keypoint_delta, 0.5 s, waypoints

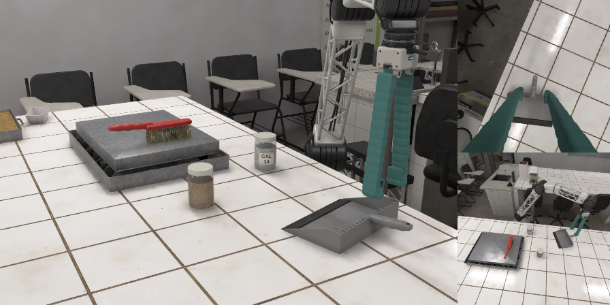R 354 462 1118, 0 100 0, -72 0 -70, 80. Camera 609, 0 33 94, 100 1 0

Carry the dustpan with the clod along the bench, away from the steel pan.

done
